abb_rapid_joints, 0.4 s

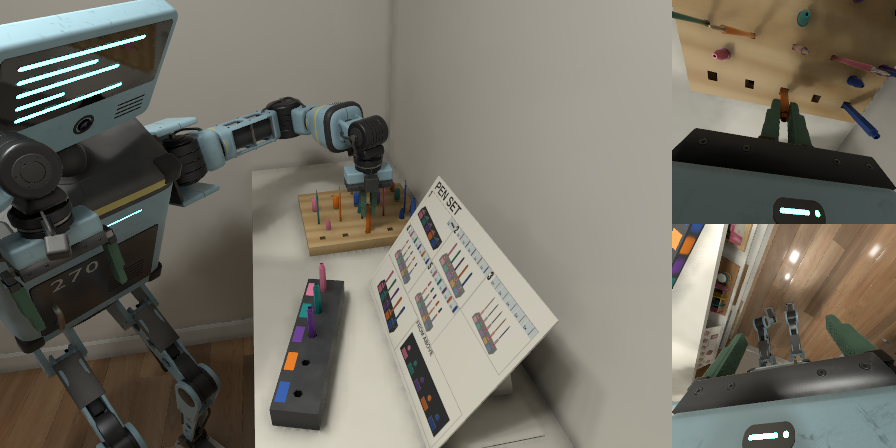R joints 150 35 -80 121 -56 99 -89, 347 -115 1065, 0 0 -100, 0 -100 0, 110. L joints 134 93 -95 106 -89 97 -29, 393 544 895, 0 0 -100, 67 74 0, 12. Torso joints 335. Base. Camera 952 -259 1489, -54 65 -54, 79 62 -4
T_ROB_R: MoveAbsJ [150.4,34.5,-80.3,121.2,-56.2,98.7,-88.6], vmax, fine, tool0;
T_ROB_R: g_MoveTo 110.0;
T_ROB_L: MoveAbsJ [133.6,92.9,-95.0,106.2,-88.6,96.6,-28.6], vmax, fine, tool0;
T_ROB_L: g_MoveTo 11.6;
Set_torso [335.3];
Set_base [0.0,0.0,0.0];

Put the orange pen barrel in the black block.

T_ROB_L: MoveAbsJ [134.0,92.7,-94.0,106.0,-88.3,97.9,-28.5], vmax, fine, tool0;
T_ROB_L: g_MoveTo 0.3;
